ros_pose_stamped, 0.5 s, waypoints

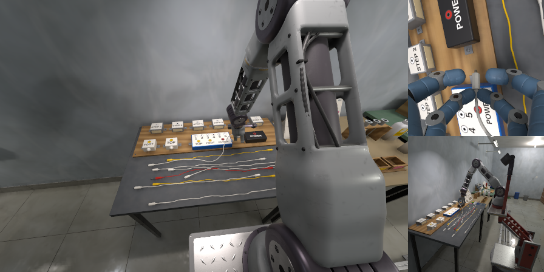R 788 -84 126, 36 -31 -88, -90 16 -42, 22, tips 18 -19 131, 18 19 130, -18 8 145, -18 -9 146. Base. Head -6 45. Camera 231 182 692, 71 -7 -70, -10 -100 0
pose: {position: {x: 0.7881, y: -0.0836, z: 0.1262}, orientation: {x: -0.605, y: 0.759, z: -0.238, w: 0.045}}
gripper: {position: 0.0223}
thumb: {thumb_x: 0.0184, thumb_y: -0.0193, thumb_z: 0.1307}
index: {index_x: 0.0184, index_y: 0.0190, index_z: 0.1304}
middle: {middle_x: -0.0184, middle_y: 0.0083, middle_z: 0.1451}
ring: {ring_x: -0.0184, ring_y: -0.0085, ring_z: 0.1456}
base: {forward: 0.0000, left: 0.0000, turn_left: 0.000}
head: {pan: -0.100, tilt: 0.780}

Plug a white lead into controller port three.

pose: {position: {x: 0.8097, y: -0.0274, z: 0.1401}, orientation: {x: -0.598, y: 0.774, z: -0.141, w: 0.151}}
gripper: {position: 0.0224}
thumb: {thumb_x: 0.0184, thumb_y: -0.0193, thumb_z: 0.1308}
index: {index_x: 0.0184, index_y: 0.0196, index_z: 0.1305}
middle: {middle_x: -0.0184, middle_y: -0.0077, middle_z: 0.1365}
ring: {ring_x: -0.0194, ring_y: 0.0075, ring_z: 0.1377}
base: {forward: 0.0000, left: 0.0001, turn_left: 0.000}
head: {pan: -0.101, tilt: 0.780}
